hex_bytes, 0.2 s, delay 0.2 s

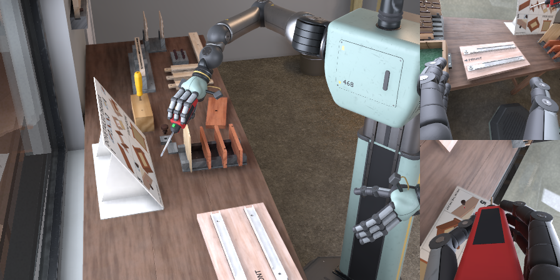R -111 927 1536, -43 61 -67, -25 -79 -56, 36, tips 0 -25 144, 23 24 147, 0 29 146, -23 27 146. L 365 953 1114, -86 48 19, 16 -12 98, 126, tips 0 76 145, 23 -74 147, 0 -74 147, -23 -74 147. Base. Camera 1204, -1 55 84, 100 2 0

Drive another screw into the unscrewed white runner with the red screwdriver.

62970B6D88246FC793D52800800800800800800800800800800800800800800800800800800000800800800800800800800800800800800800800800800
